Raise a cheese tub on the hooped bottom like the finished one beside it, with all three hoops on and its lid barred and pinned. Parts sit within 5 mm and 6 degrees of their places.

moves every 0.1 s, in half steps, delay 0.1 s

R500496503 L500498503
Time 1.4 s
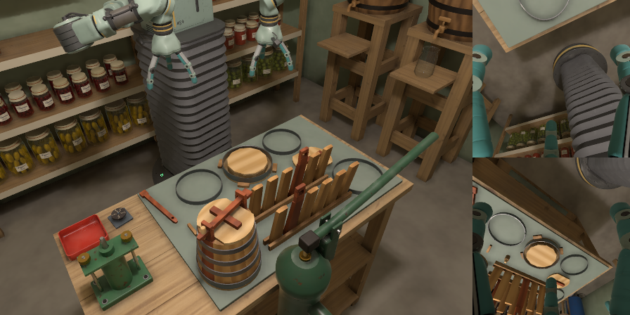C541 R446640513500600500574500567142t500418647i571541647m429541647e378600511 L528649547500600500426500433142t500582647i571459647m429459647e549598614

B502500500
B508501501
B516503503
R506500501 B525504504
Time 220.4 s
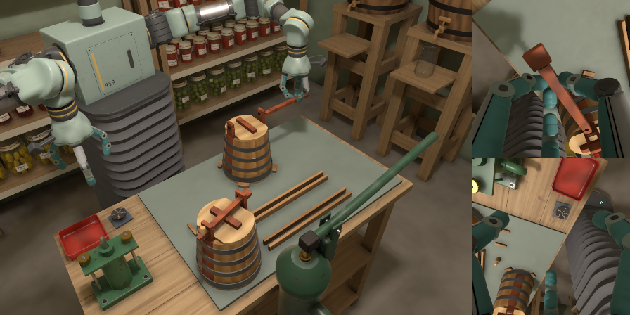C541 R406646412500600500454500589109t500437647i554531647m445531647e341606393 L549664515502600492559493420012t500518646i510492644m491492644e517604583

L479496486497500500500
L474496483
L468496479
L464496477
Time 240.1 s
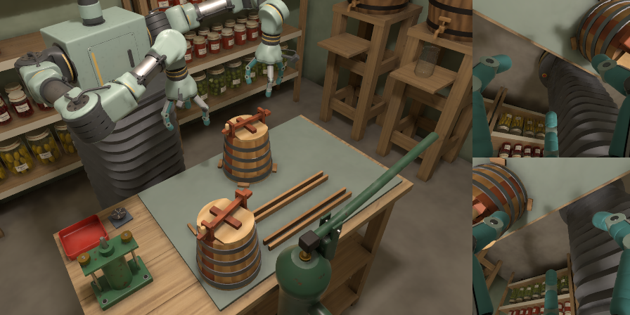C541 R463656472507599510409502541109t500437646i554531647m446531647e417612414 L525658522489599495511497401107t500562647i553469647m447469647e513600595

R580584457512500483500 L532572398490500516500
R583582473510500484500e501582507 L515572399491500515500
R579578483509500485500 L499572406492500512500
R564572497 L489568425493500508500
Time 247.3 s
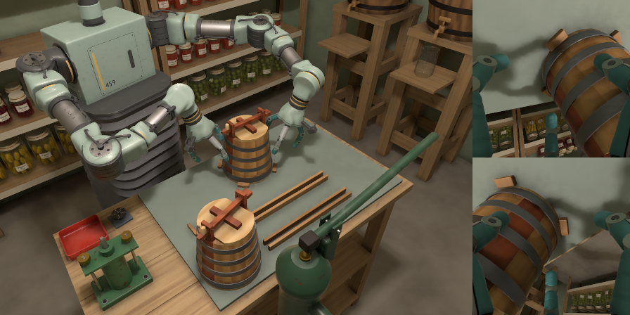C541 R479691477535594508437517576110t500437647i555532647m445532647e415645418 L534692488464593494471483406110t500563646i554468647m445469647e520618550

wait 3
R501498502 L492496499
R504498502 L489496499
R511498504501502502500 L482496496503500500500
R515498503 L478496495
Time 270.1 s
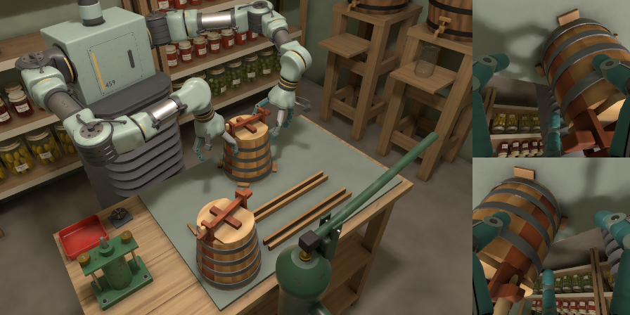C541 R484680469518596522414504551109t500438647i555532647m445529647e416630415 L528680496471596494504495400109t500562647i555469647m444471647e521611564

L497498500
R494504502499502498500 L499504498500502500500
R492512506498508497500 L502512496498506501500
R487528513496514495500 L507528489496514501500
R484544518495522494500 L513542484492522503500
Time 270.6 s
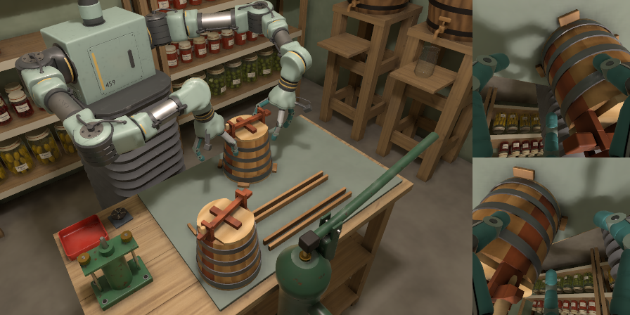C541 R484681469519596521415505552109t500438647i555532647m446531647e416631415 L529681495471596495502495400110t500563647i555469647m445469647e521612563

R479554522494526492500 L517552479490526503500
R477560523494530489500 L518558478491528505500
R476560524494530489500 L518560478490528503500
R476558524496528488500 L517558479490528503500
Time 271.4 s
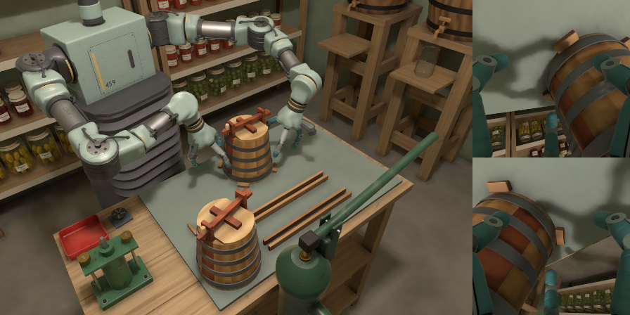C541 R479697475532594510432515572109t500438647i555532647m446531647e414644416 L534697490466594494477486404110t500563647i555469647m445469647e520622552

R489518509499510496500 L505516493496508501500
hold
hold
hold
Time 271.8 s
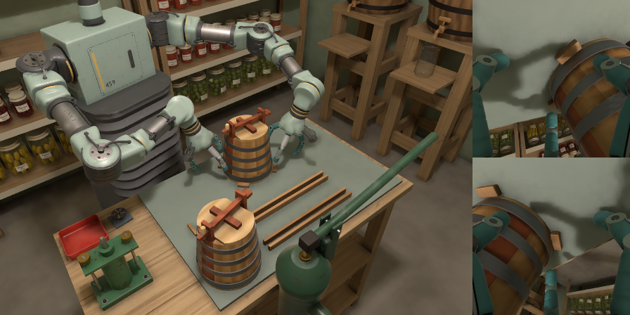C541 R478701476535593507437518576109t500438647i555532647m446531647e413648418 L536701488465593494471483406110t500563647i555469647m445469647e520625549

hold
hold
R500496500 L492496499
R506496501 L488496497
R511496501 L482496496
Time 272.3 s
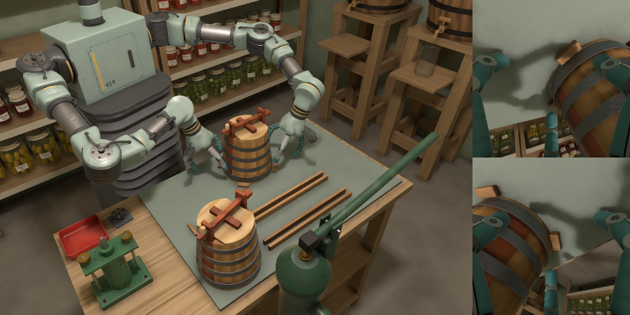C541 R478701476535593507438518576109t500438647i555532647m446531647e413648418 L535701488464593494471483406110t500563647i555469647m445469647e520625549

R517498505 L476496496
R519498505 L473496496
R519498505 L473496496
R517496505502500499500 L476496496
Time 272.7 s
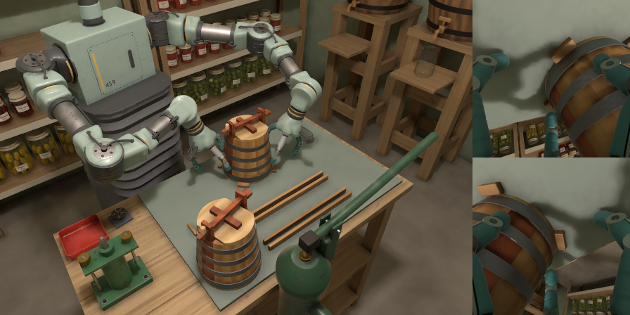C541 R480702477535593507438518576109t500438647i555532647m446531647e414648419 L533701487464593494471483406110t500563647i555469647m445469647e520624549

R512496503 L480498498
R510492503504500499500t500499499m499500499 L483496498503502500500
R510492503m498498499 Lt500501500
R508488504506498501500t500498499 L486494498507502502500
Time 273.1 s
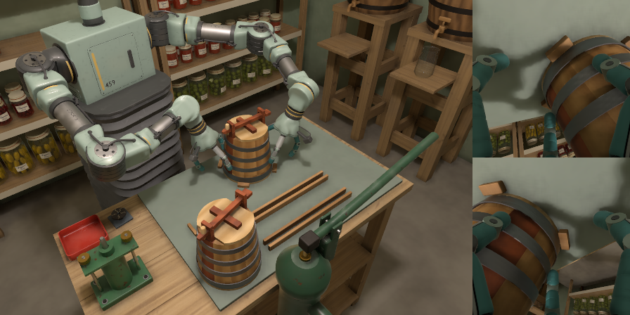C541 R482701477534594508439516577109t500438646i555532647m448534647e415648420 L531701487465594494471484406109t500562647i555469647m447467647e520624550

R507486502507498499500 L486494498507502502500t500502500
R505482503509498498500m497496500 L486492498510502503500m498503500
R504482502509498498500t500498500m496495500 L488492497508504504500m497504499
R502484503 L489492499507504502500
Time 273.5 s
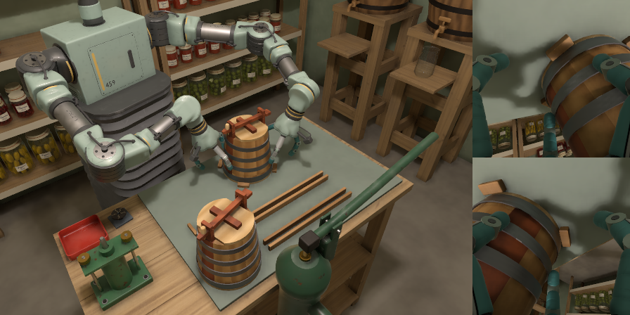C541 R482700477533594511439513578109t500438646i555532647m448535646e415648419 L531701487465594497472487405110t500562647i555469647m447466647e520624549

R501486502504496499500m496494500 L492494499505504503500m497505499
R498490501m495493500 Lm497505500
Rt500498501 L493496501m497505500
R500492500502498499500 Lm497505500
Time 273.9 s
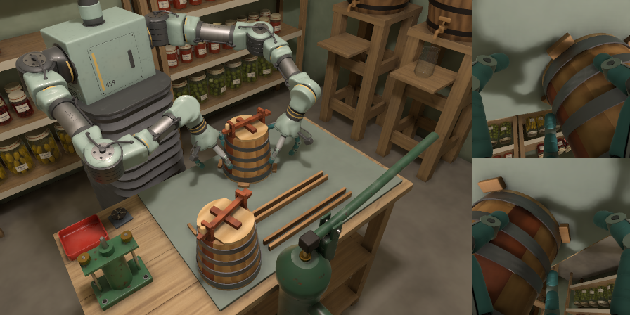C541 R482699477533593513438511578110t500436646i555532647m446533646e414648419 L532700487464593500471489405110t500563647i555469647m446467646e519623546

Rt500499501m496494500 Lm497505500
Lt500501499
Rt500501500 Lm497504500
hold
Lt500499500
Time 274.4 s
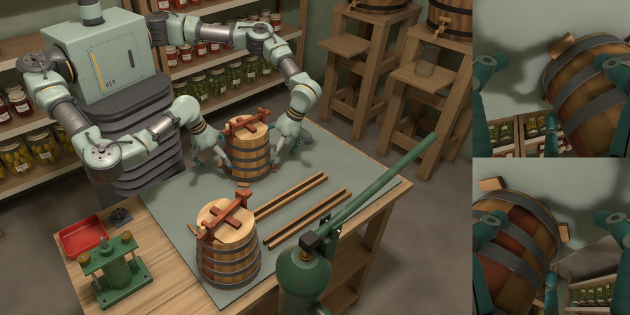C541 R482699477533593514438510578111t500436647i555532647m445532646e414648418 L532700487464593500471489405111t500564646i555469647m445468646e519623546

hold
R501496502500500497500
R500498500 L492494499499500498500
R498498501499500496500t500502500m498494501 Lt500499501
R498500501498500494500 L492494499498502497500m498504501
R498500501
R498502501t500502499
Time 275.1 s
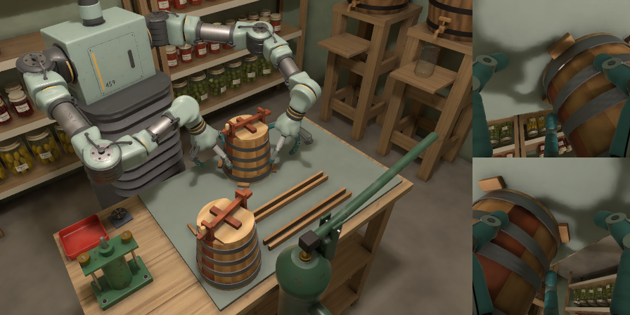C541 R482699477534593514438511577111t500436647i555532647m445532647e413648418 L532700487465594500471489405111t500564647i555469647m445468646e519623546

R500502500t500504500i497498500m502497500 L492498499499500498500
R500502500t500507500i492495500m508495500 L492500499i499500500m499503500
R500502500t500507501 L493502501t500495500i495503500m505504500
Rm506495500 Lt500493500i492504500m507504500
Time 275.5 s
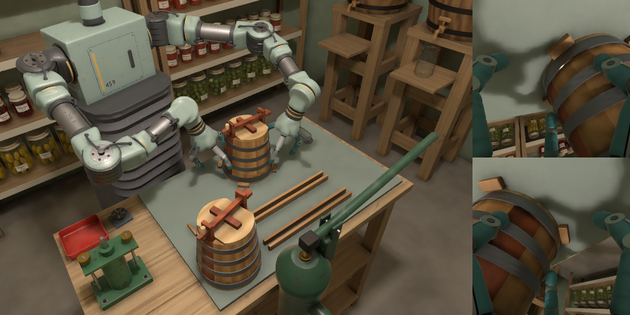C541 R482700477535593513438512578105t500438646i550529647m447532647e413649418 L532700487466594499470488405110t500563647i554469647m445468647e519623547

Rt500503500i500500501m502496500 L493500501
Rt500502500i503502500m499498500 Lt500496500i497502500
Rt500501500i504502500m498498500 Lt500498500i501499500m500502500
R498498501i503502499m497499500 Lt500499500i503498500m499502500
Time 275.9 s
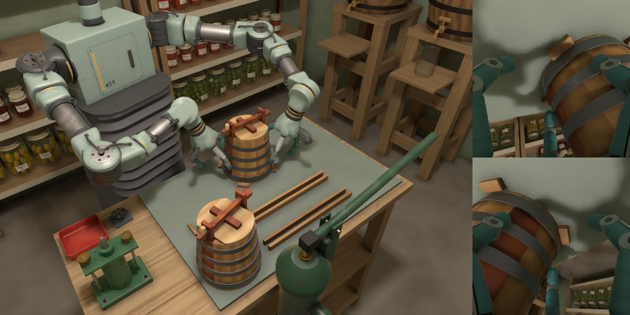C541 R482700477535593513438513578102t500439647i550529647m451531647e413649418 L532700487466594499471488405101t500561646i548472647m451469647e519623547

Rt500500501i503502500 Li504498500m498501500
Rm497499500 Lt500500501m497501500
Ri502501500m496499500 Li503499500
R496498501497498500500 L497500502i502499500m497500500
R493498501494498499500t500500499 L500502503496502501500m497500500
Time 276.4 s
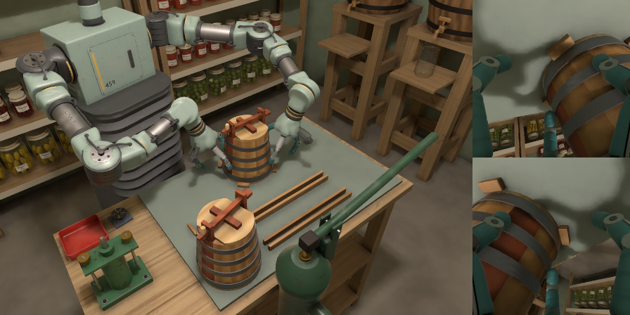C541 R481700477535593513438513578106t500438647i553530647m449532647e413649418 L532700487466594499471488405105t500562647i552470647m449469647e519623547

R493500501490498500500 L501504504493502501500i501499500
R493500501488500502500 L501504504488502502500
R500500503490500500500 L496502501490500500500
R505498503 L490500500t500500499i502499499m498499499
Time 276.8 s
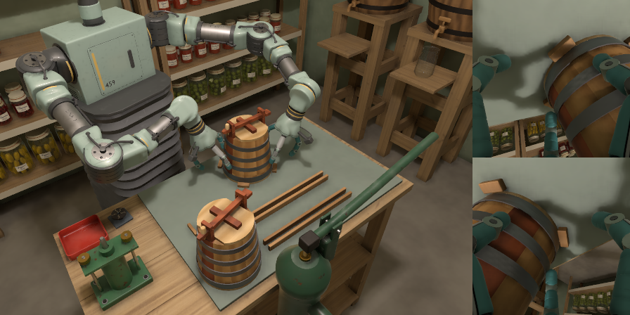C541 R481700477535593508438516577107t500438646i553531647m447531647e415648419 L532701487465594495470484406107t500563647i553469647m447469647e520624549

R510498503t500499501i502501500m499501500 L486498498
R510498503m498501500 L483496498t500501499
R508496501 Li501500500m499500500
R507494502503498500500t500498500 L486494498501502502500
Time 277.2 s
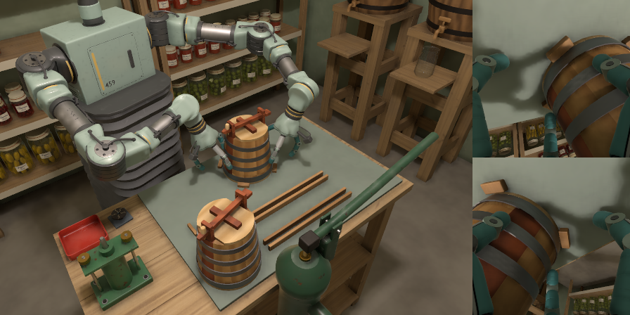C541 R482701477535593507438517577108t500438647i554531647m447533647e416647420 L532701487466594493471483406109t500562646i555468646m447467646e520624551

R507492502504498499500m497498499 L487494500504502502500
R505490503506498501500m496497499 L489492499507502502500t500502500m498503500
R504488502507498499500t500497499m496496499 L488492497508502504500
R504488502507498499500m496495500 L488490497508504504500m497504500
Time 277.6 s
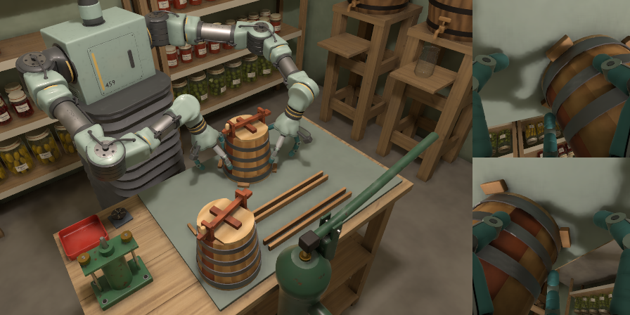C541 R482700477534594508439515577109t500438647i555531647m447534646e416647420 L531701487465594495472484405110t500562646i555469646m447467646e520624550

R503488500507498499500m496495500 L489490499507504502500
R503488500507498499500m496495500
Rm495494500 L492494499504502502500m497504500
R501492502 Lt500501501m497504501
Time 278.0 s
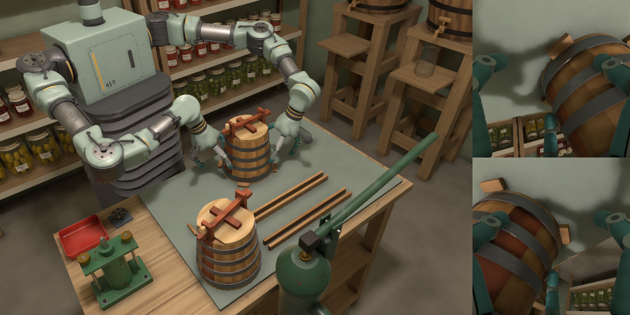C541 R482699477533594512438512578110t500437646i555531647m447534646e415648419 L531700487464593498471487405110t500563646i555469646m446467646e520623548

Rm495494500 Lm497505501
Rm496494500
Rm496494500
Lm496505500
Rt500500501 Lm496505499
L490496497500502500500
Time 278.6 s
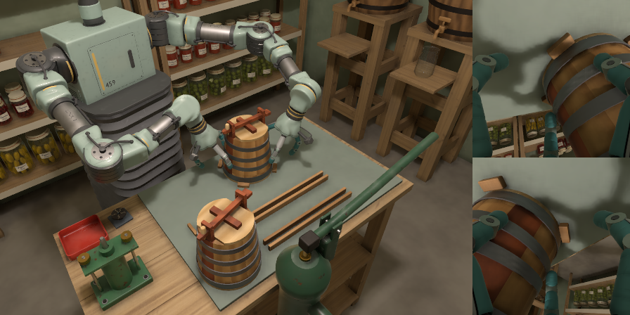C541 R482699477533593513438511578111t500436646i555531647m445532646e414648419 L532700487464593499471488405111t500564647i555469646m446468647e519623547

Rm496494501
Rt500501500
R503498500m497493500 L489496499
R502500499 L489498499503502500500t500500499
R502500499502500499500
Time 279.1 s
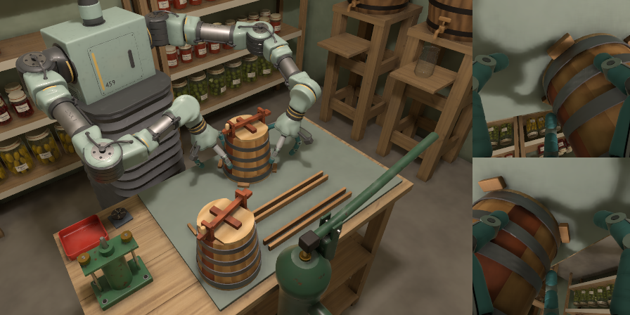C541 R482699477533593513438511578111t500436647i555531647m445532647e414648419 L532700487464593499471488405111t500564647i555469646m445468647e519623547

R502500499 Lt500499499m497506499
R503500500t500501500 L489498499t500499500
Rm498493500
R503498500500500497500 Lm497505500
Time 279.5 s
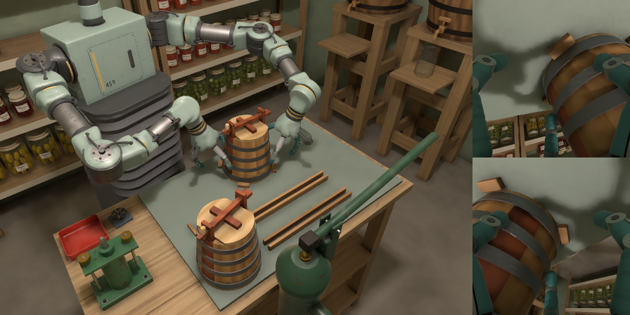C541 R482700477533593514438511578111t500436647i555531647m445532647e414649419 L532700487464593500471489405111t500564646i555469646m445468646e519623546

Rt500502500m498492500
Lt500498501
Lm497506501
Rm499492500
hold
L489498499t500498500
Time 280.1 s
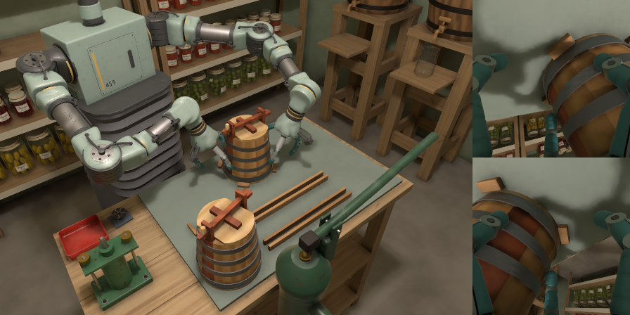C541 R482700477534593514438511578111t500436646i555531647m445532647e413649419 L532700487464593500471489405111t500564647i555469646m445468647e519623546

R503496500 L489500499
R500496500t500503501 L492500499t500497500
R497496500m499491500 L496500501
R481498502 L509498508
R466498502 L522498515m498506499
R466498502t500503500m500493500 L524496517
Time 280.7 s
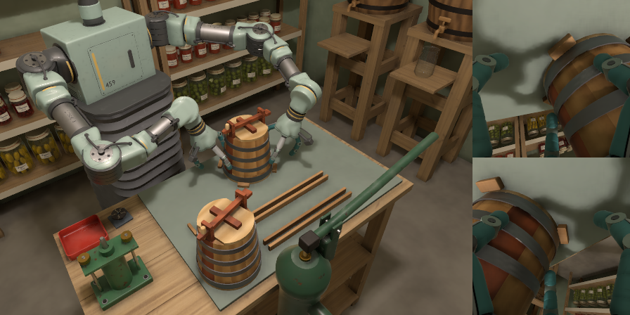C541 R480700478534593514438512577109t500438647i555531647m443527647e413649418 L533701488464593500470489405110t500562647i555469646m443472647e519624546

R473498501t500500499m500496500 Lt500499500m501500499
Rt500499499m502505500 Lt500501500m502496500
Rt500498500m502507500 Lt500502500m502495500
Rm502507500
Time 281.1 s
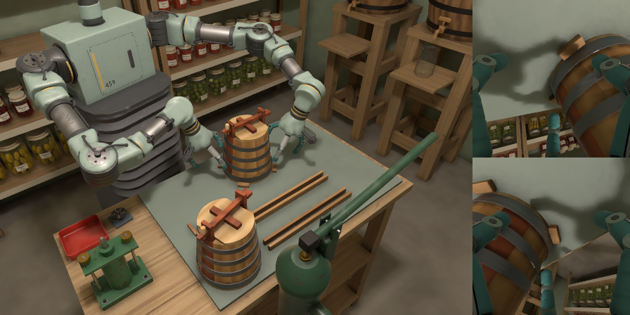C541 R477700478534593514438512578108t500438646i555531647m445526647e411650417 L535701489464593500470489405109t500561647i555469646m444471646e519624545

Rt500499500m500504500
R497496500
R499492498 L494492499
R499486498499500498500 L494486499497500500500
R503476498496500498500 L492476496494500499500
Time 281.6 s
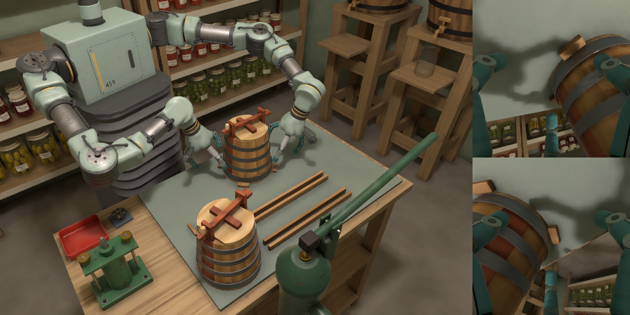C541 R477700478534593514438511578110t500437647i555531647m446531647e411649417 L535700489464593501470489405110t500563647i555469646m445469646e519623545

R503468498493500498500 L493466495492500499500
R506462498490500497500 L491458495492500499500
R506462498490500497500 L491456495490500500500
R506466498 L491462495
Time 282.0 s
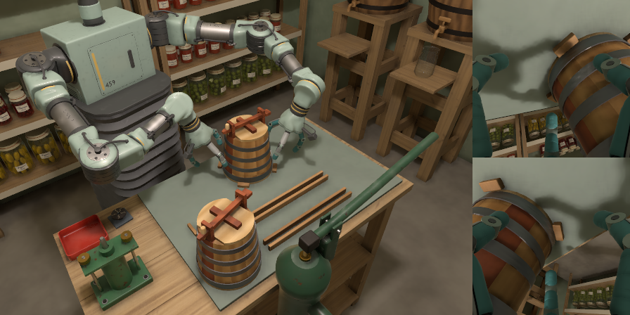C541 R478695477535593510438515577110t500437646i555531647m446531647e414645417 L535696488464593497470485406110t500563647i555469646m445469646e520621549

R503474498494500499500 L492472496
L493482498497500500500
hold
hold
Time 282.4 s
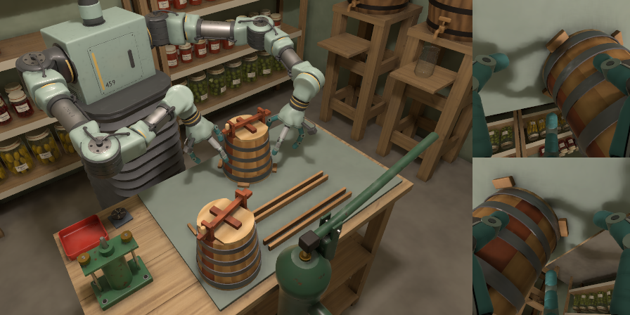C541 R479692477536593508438517577110t500437646i555531647m446531647e415642417 L534692487464593494470483406110t500563647i555469646m445469646e520619550

hold
hold
R501496502 L492496499
R504496502499498498500 L489496499498500501500e499496493
R512496503 L482496496
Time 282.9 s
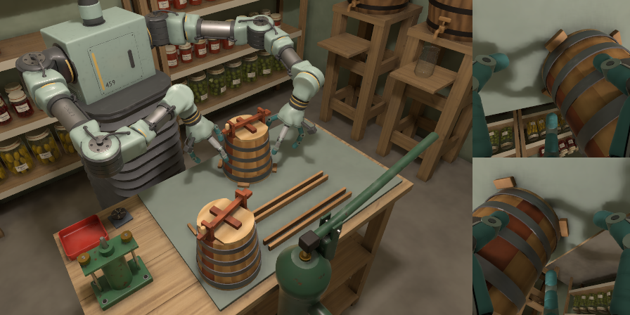C541 R479692477535593507438517577110t500437646i555531647m446531647e415642417 L534692487464593494470482406110t500563647i555469646m445469646e520619551

R517496505 L478494497498498501500
R519496505 L473494496
R519496505 L475494497
R517496505 L478496497
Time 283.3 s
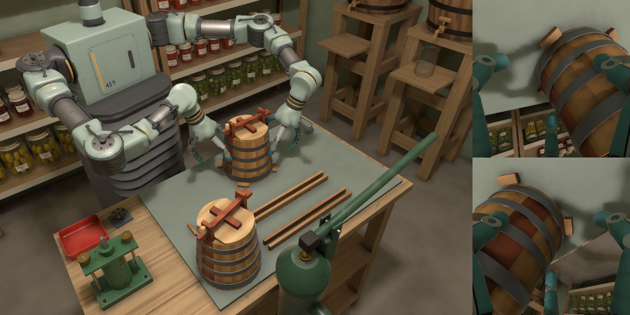C541 R482692477536593507438518576110t500437646i555531647m446531647e417642418 L531692487463593493471482406110t500563647i555469646m445469646e520618551

R512496503 L482496496
R510494503502500499500 L485496497503500500500
R507492502504500499500 L486494498504502502500m499501501
R505490503m498497500 L489494499507502502500
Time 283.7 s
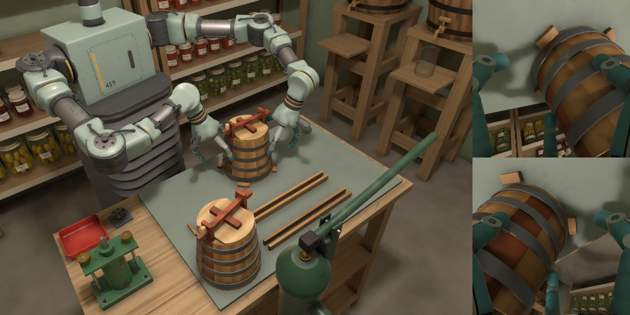C541 R484691477535593507438517577109t500438646i555531647m447534647e418641419 L530691486464593493472482406110t500562647i555469646m447466646e520618552

R504486502507498499500 L489492499507502502500t500501500m498503501
R504484502507498499500m497495500 L489490499507502502500m498504500
R504482502510498500500 L489490499507502502500
R502484503t500498501m497494500 L490490500507502502500m497505500
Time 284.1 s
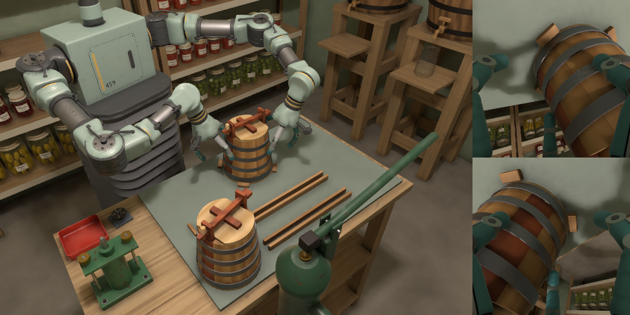C541 R484690477535593511438514577110t500438646i555531647m447534647e417642419 L530690486463593496472485405110t500563647i555469646m447466647e520617550

R501488502507498499500m496494500 L492492499507504502500t500501500
R500490503m496493500 Lm497506500
R498492501t500499500m496493500 L492494499t500501500
Rm496493500 L492496499501502502500
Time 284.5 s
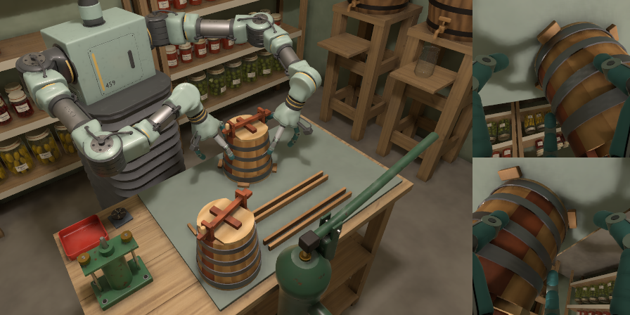C541 R484689478534593513438512578110t500436647i555531647m446533647e416642418 L530690487463593499472488405111t500563647i555469646m446467647e520616548

Lm497505500
hold
Rt500501500m497494500 Lm497505499
hold
Lt500499500
Rt500502500 Lm498505500
Rt500502499m497494500
R501498502 Lm498506500
